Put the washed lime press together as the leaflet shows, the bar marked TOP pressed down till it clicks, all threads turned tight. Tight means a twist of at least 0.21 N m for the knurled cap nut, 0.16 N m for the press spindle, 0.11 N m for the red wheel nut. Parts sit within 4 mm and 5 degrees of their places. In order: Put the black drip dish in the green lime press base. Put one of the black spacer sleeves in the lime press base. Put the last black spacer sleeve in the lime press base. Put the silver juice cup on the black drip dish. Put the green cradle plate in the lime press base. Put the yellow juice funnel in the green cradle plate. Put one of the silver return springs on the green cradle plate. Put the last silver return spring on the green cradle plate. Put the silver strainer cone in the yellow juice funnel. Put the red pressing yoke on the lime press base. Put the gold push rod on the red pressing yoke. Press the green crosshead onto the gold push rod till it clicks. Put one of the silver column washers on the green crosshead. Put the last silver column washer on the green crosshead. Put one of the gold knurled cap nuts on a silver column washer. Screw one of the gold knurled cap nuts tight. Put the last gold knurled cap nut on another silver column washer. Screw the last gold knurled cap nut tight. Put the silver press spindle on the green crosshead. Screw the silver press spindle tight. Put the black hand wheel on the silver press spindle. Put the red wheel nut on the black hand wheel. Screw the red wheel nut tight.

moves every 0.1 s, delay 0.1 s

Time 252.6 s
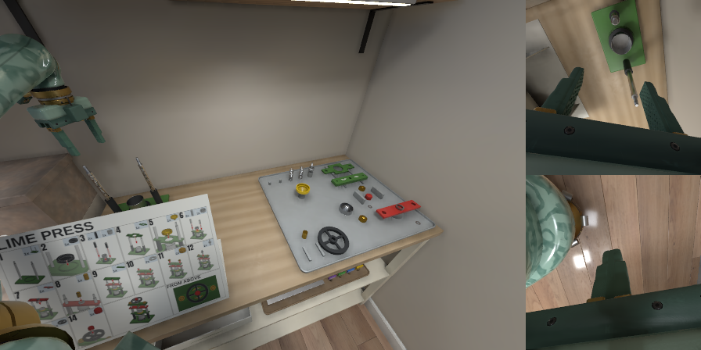C538 R576740227511598517591483537000e566618192 L370564364500600500513500599069e381533296 E520538

L501506493500467500500
L502507493500467500500
L503508493500467500500
L503509494500467499500
L504510494500467499500
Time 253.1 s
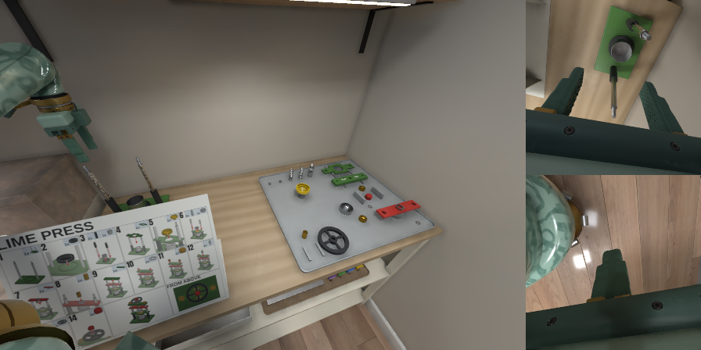C538 R576740227511598517591483537000e566618192 L370568360500600500454500589069e378534291 E520538

L504511494500467500500
L505511495500467500500
L506511495500467500500
L507512495500467500500
L507512495500467500500
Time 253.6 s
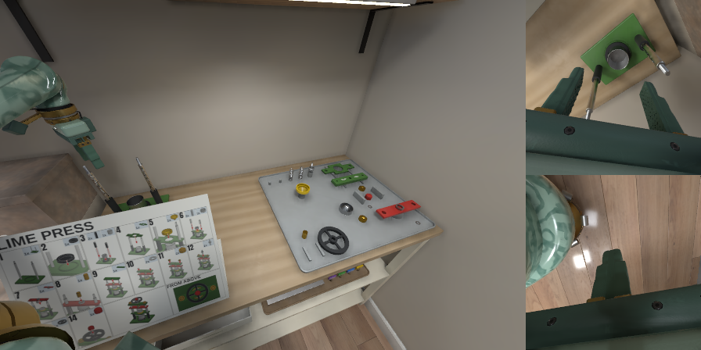C538 R576740227511598517591483537000e566618192 L373574358500600500412500547069e375537288 E520538

L507513496500467500500
L508513497500467500500
L508513497500467500500
L508513497500467500500
L508514497501467500500
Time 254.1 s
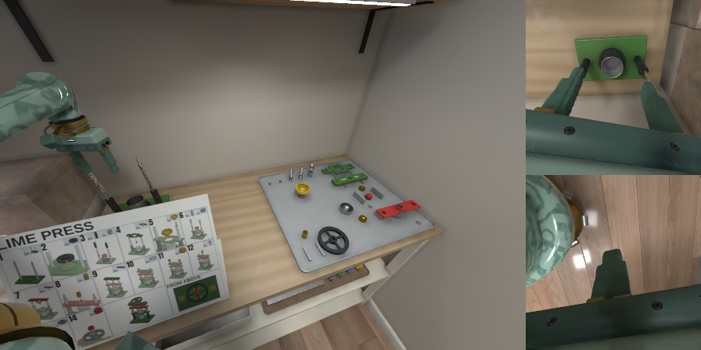C538 R576740227511598517591483537000e566618192 L377581356499600500401499489069e373539285 E520538

L508514498501467499500
L508513498500467499500
L507512498500468500500
L505511499500472500500
L502508499500477500500
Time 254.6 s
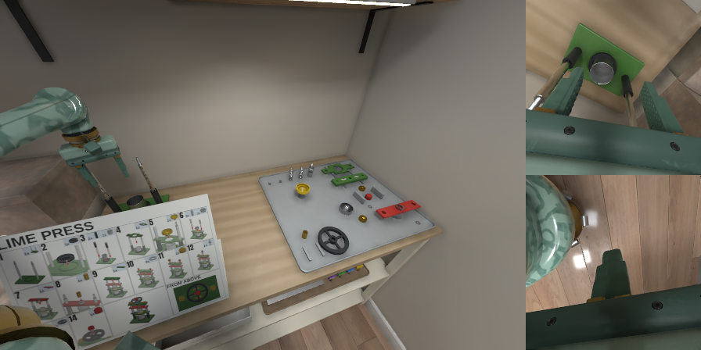C538 R576740227511598517591483537000e566618192 L381588355500600500424500435069e373540284 E520538

L501504500500486500500
hold
hold
hold
B502498498
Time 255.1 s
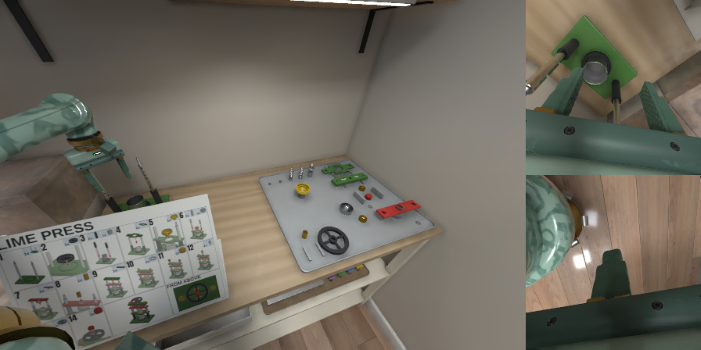C538 R576740227511598517591483537000e566618192 L381590355500600500440500420069e373540284 E520538

B506493492
L501500500 B512485484
B518477476
B524470469
B528464463
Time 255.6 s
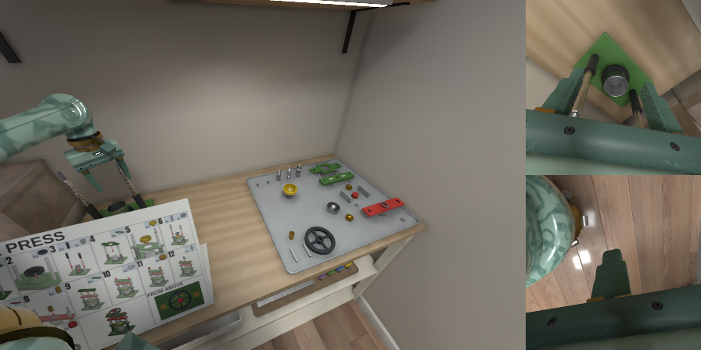C538 R576739227511598517591483537000e565618192 L381590355500600500440500420069e370540282 E520538

B530460459
B532458457
B532458457
B531459458
B529463462
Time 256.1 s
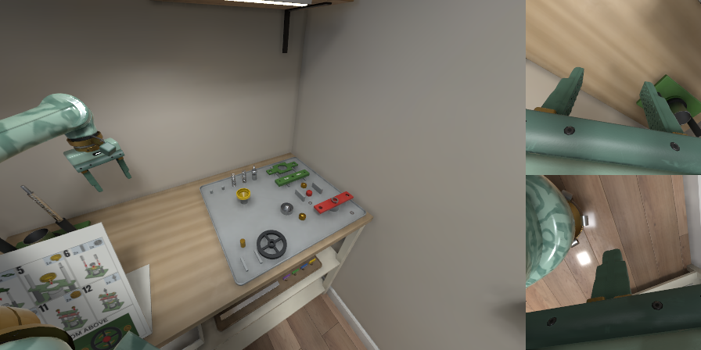C538 R576740227511598517591483537000e564618192 L381590355500600500440500420069e369540281 E520538

B525468467
B520475474
B514483482
B507491491
B503496496
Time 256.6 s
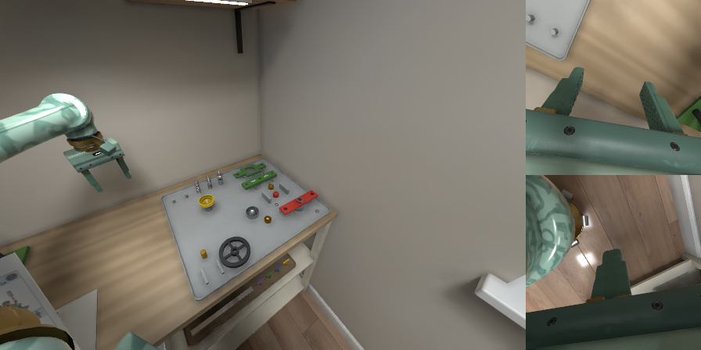C538 R576740227511598517591483537000e565618192 L381590355499600500440499420069e371540283 E520538

B506498495
B511496491
B516493486
B521491481
B525490478
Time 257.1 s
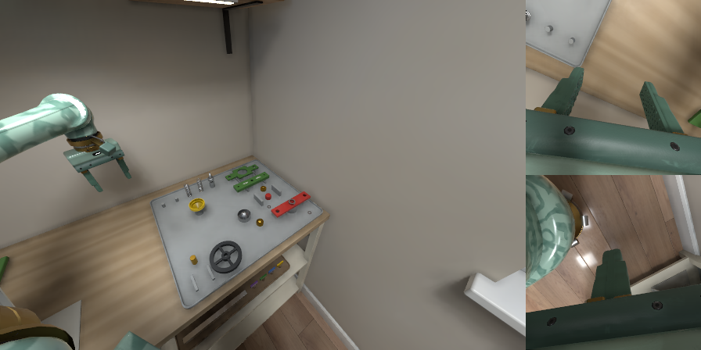C538 R576740227511598517591483537000e566618192 L381590355500600500440500420069e371540282 E520538

B528488475
B532486472
B534485469
B535484468
B536484468
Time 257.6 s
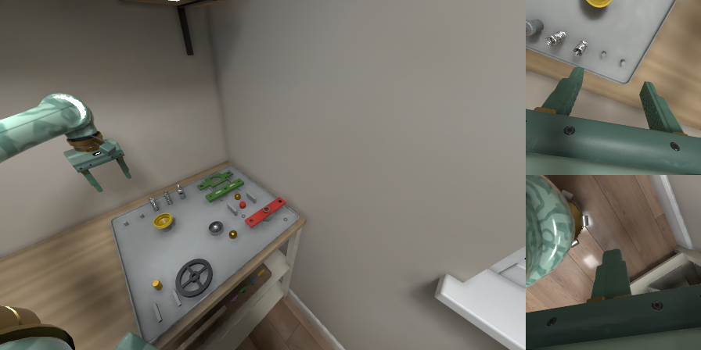C538 R576740227511598517591483537000e565618191 L381590355500600500440500420069e370540280 E520538

L500499499 B536484468
B534485469
B532486471
B530487474
B527488477
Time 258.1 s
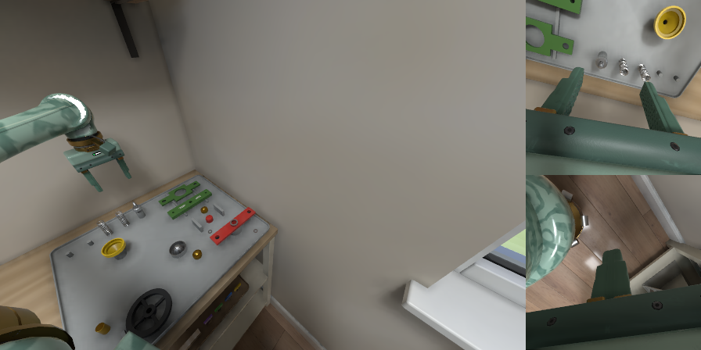C538 R576740227511598517591483537000e565618191 L381590355500600500440500420069e371540281 E520538

B523490480
B518493484
B512495489
B507497494
hold
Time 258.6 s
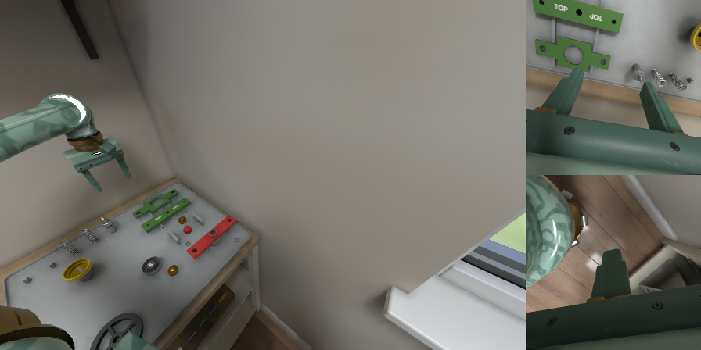C538 R576740227511598517591483537000e566618192 L381590355500600500440500420069e372540283 E520538

hold
hold
L505510505
L510522511500500500522
L511533516
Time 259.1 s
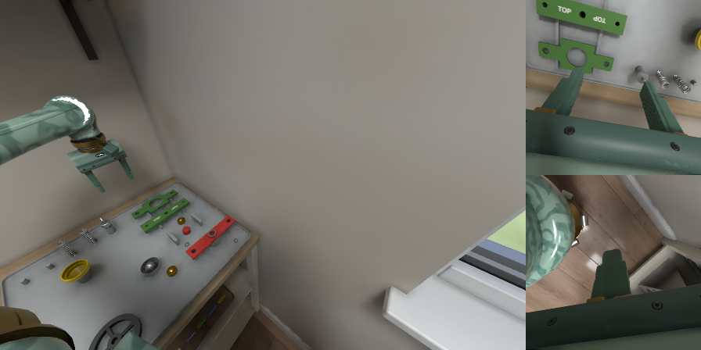C538 R576740227511598517591483537000e566618192 L383593356500600500440500420070e373541284 E520538

L510538519500501500500
L509540521
L509541521
L508540522
L508538522
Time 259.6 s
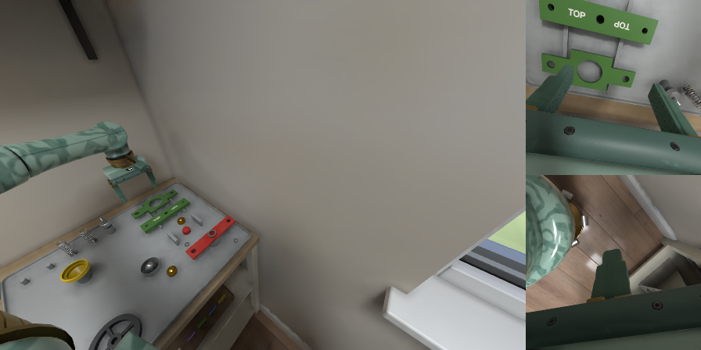C538 R576740227511598517591483537000e566618192 L388613367500600499439499421091e380543295 E520538

L506534519
L504528513
L502516507
hold
L500500500
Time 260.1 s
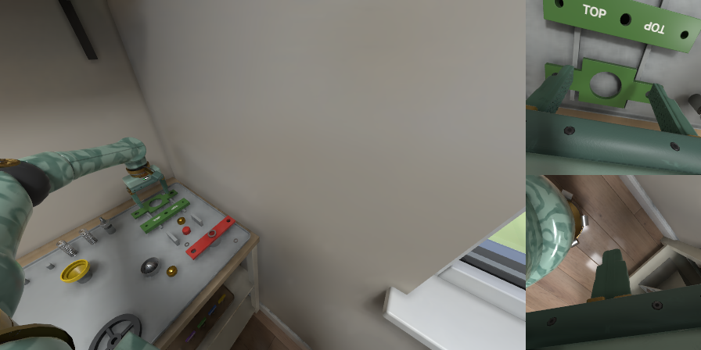C538 R576740227511598517591483537000e566618192 L390627374500600499439499420091e390550305 E520538

hold
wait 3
L500499501
hold
hold
hold
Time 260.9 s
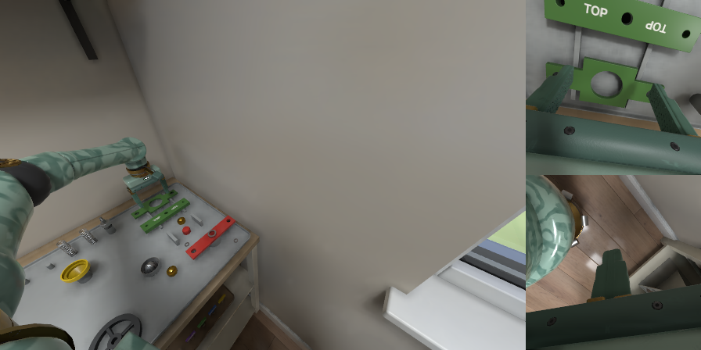C538 R576740227511598517591483537000e566618192 L390627374499600500439499421091e390550305 E520538

L500511501
L500522502500499499500
L500526502
L500523501
L500517500
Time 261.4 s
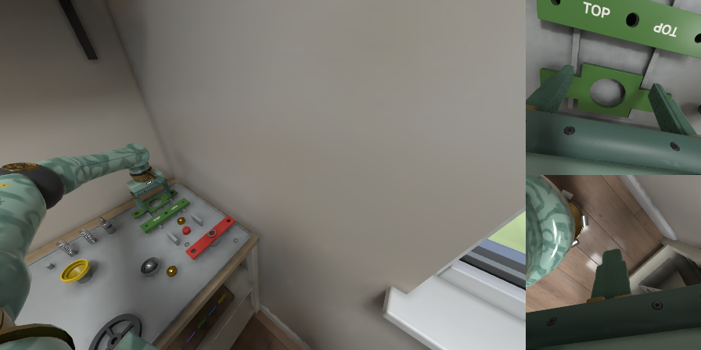C538 R576740227511598517591483537000e566618192 L390634375500600499440500420091e393554307 E520538

L500510500
L501505500
hold
hold
L499499500500500500460
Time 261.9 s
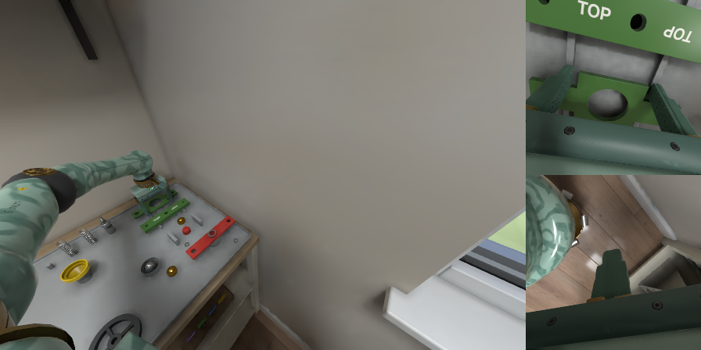C538 R576740227511598517591483537000e566618192 L390639375500600500440500420091e396557309 E520538

L499499500500500500460
L500499500500500500460
L500500499500500500490
L500499499500500500490e500495501
L500495500500500500490e499493499
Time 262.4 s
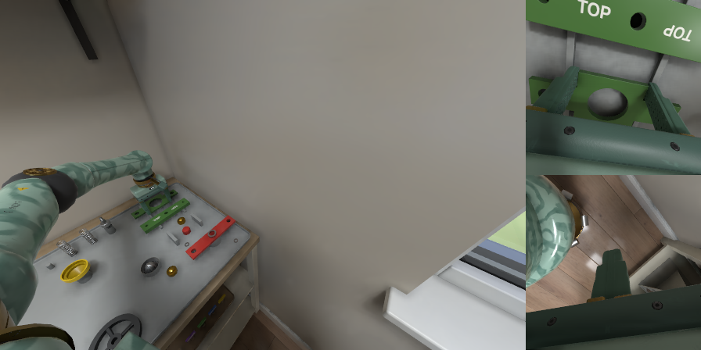C538 R576740227511598517591483537000e566618192 L390639375500600500440500420079e396557309 E520538

L500490500
L500484500
L500481499
L500486500
L500494500
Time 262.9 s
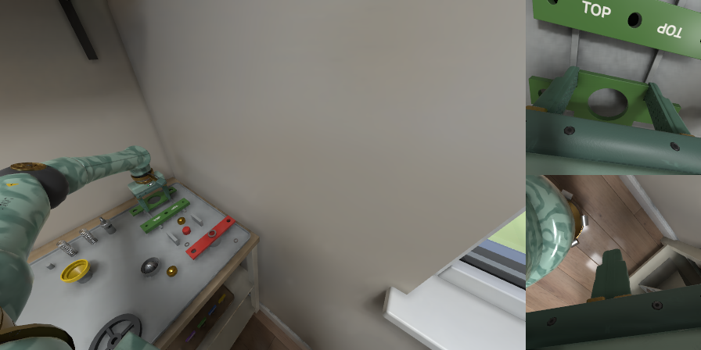C538 R576740227511598517591483537000e566618192 L390634375500600500440500420079e393553308 E520538

hold
hold
L497486495501505501500
L494472490501511501500
L490460485500514500500
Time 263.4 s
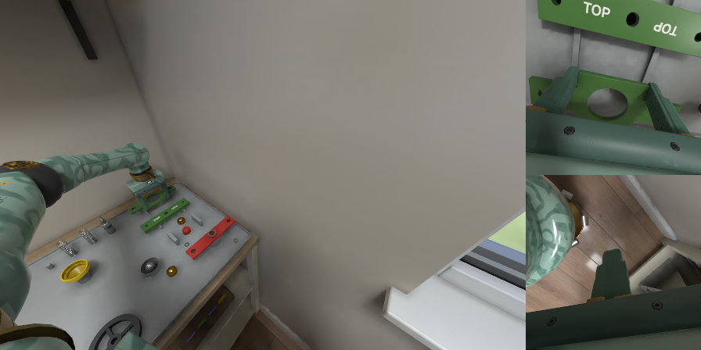C538 R576740227511598517591483537000e566618192 L389631374500600500438500422079e391551306 E520538

L488456483499514499500
L487453482499514500500
L487453482500513500500
L486453483500512500500
L485453483499511500500
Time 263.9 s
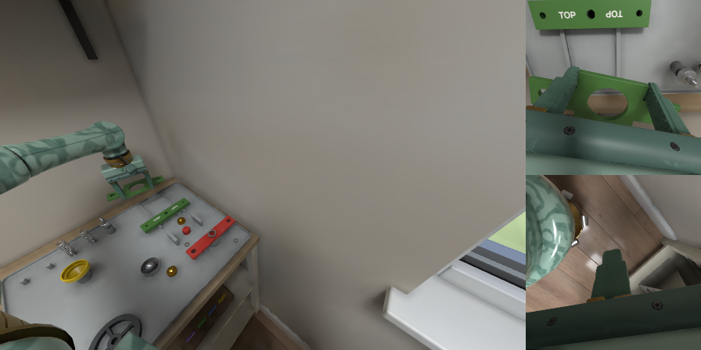C538 R576740227511598517591483537000e566618192 L384609366500600501421500439079e379543294 E520538

L485452484499511500500
L485452485499511500500
L485453486499510500500
L485456487499510500500
L486465489500510500500
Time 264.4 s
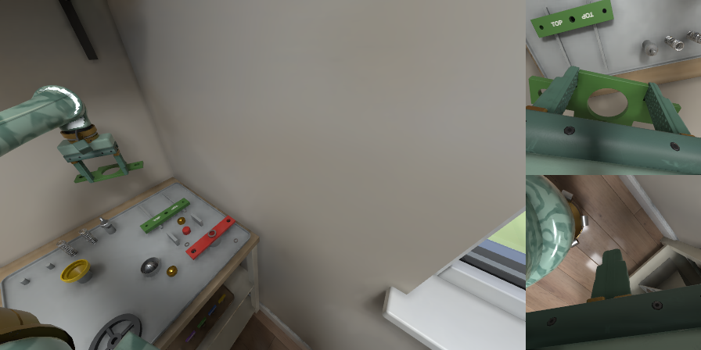C538 R576740227511598517591483537000e566618192 L376585358500600500410500456079e374540286 E520538

L488476491500509500500
L493488494500506500500
hold
L500499500
hold
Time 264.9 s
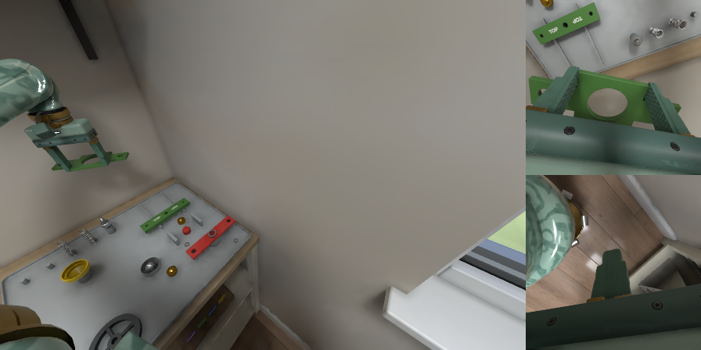C538 R576740227511598517591483537000e566618192 L371574354500600501405500468079e373539284 E520538

hold
B496502504
B488506512
B479510521
B472514529
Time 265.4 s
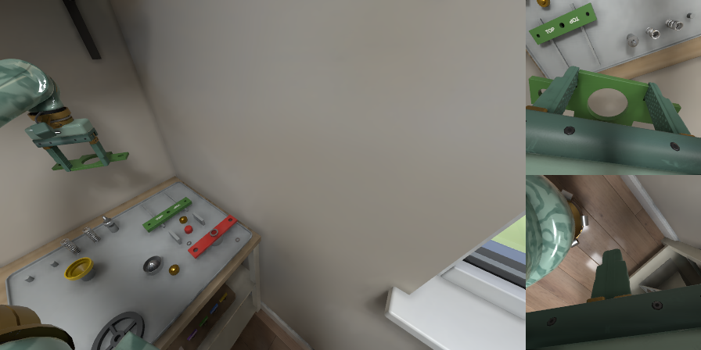C538 R575740226511598517591483537000e565618191 L371574354500600500405500468079e372538284 E520538

B465517535
B460518540
B457519543
B456520544
B457520543
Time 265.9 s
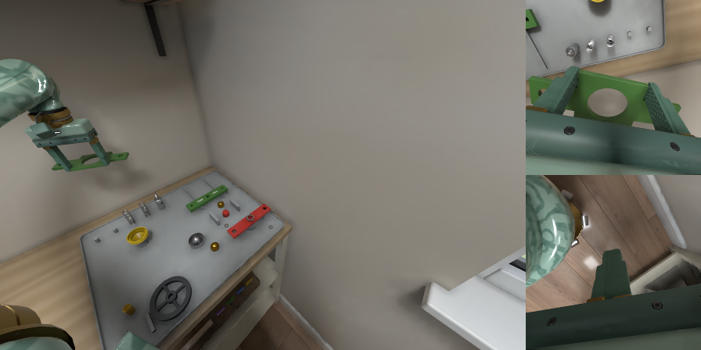C538 R576740227511598517591483537000e566618192 L371574354500600500405500467079e373538284 E520538

B461519540
B465517535
B472513528
B480510520
B489506511
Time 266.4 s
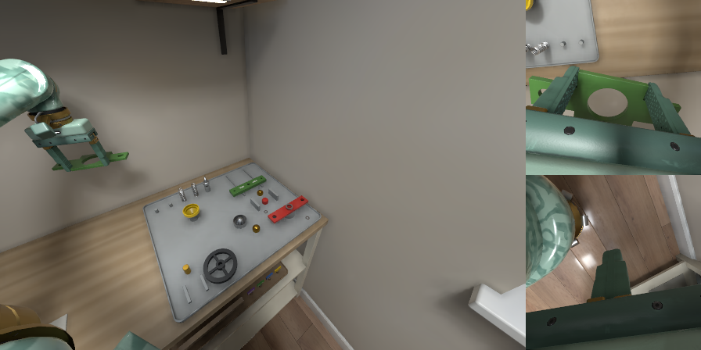C538 R577739227512598517591483537000e567618193 L371574354500600501405501467079e374539285 E520538

B495503505
B494505507
B489510513
B483515521
B478519527
